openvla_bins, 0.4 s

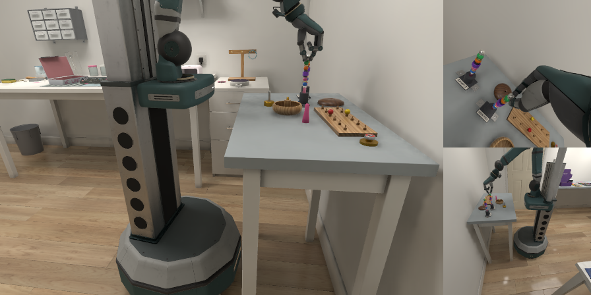R 300 -314 887, 2 92 39, 100 -2 -2, 0, tips 13 37 124, 17 57 126, 6 44 75. Base. Camera 1033, -3 -92 -39

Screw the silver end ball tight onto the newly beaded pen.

128 128 128 128 128 128 25 126 118 129 126 137 129 128 128 128 128 128 128
